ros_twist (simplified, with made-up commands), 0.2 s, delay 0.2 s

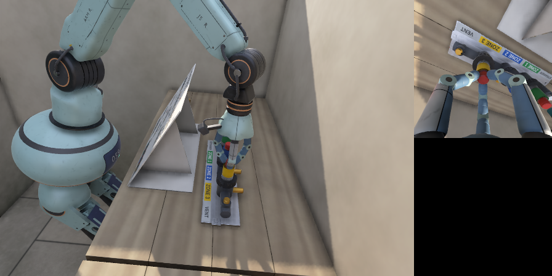R 444 -190 128, 0 0 -100, 5 100 0, 17, tips 0 -16 146, 15 8 146, -14 8 146. Base. Camera 370 -713 521, 1 85 -53, 100 4 8

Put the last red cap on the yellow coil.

twist: {linear: {x: 0.002, y: 0.005, z: 0.036}, angular: {x: 0.00, y: 0.00, z: 0.00}}
gripper: {position: 0.028}
thumb: {thumb_x: 0.000, thumb_y: -0.025, thumb_z: 0.002}
index: {index_x: 0.017, index_y: 0.014, index_z: 0.003}
middle: {middle_x: -0.020, middle_y: 0.014, middle_z: 0.003}
cmd_vel: {linear: {x: 0.000, y: 0.000}, angular: {z: 0.00}}
